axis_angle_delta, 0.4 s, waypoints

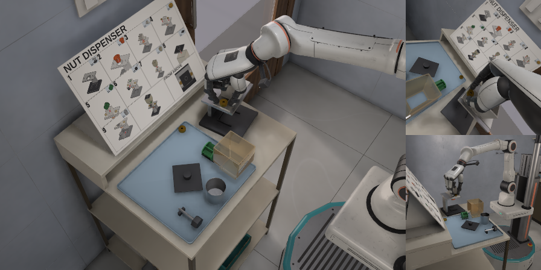R 617 157 161, 1 -3 -100, 90 44 -1, 12, tips 21 43 177, 22 89 178, 10 63 99, -14 59 88, -31 58 79. Camera 114 838 1138, 38 -45 -81, -76 -65 0

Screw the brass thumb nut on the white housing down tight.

position: 0.0 0.0 0.0; rotation: -0.57 -0.63 0.52 0.1; gripper: 0.3; thumb: -1.9 0.7 0.0; index: 1.8 -0.6 0.0; middle: 0.0 0.0 -0.1; ring: 0.0 0.0 0.0; little: 0.1 0.0 -0.1
